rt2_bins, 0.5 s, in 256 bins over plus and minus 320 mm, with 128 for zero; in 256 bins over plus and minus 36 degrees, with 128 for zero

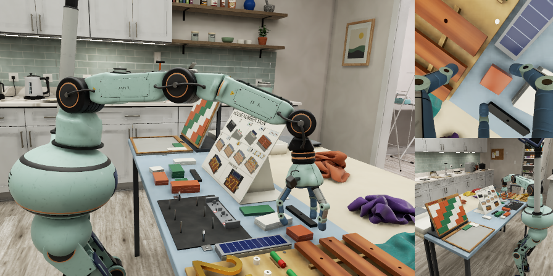R 482 -556 861, 1 -20 -98, 1 98 -20, 92, tips 0 -54 147, 47 27 147, -47 27 147. Base. Camera -69 -1125 1232, 41 89 -21, 91 -41 3

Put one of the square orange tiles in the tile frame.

0 129 126 118 128 128 128 116 128 130 128 126 127 128 130 127 128 128 128 128
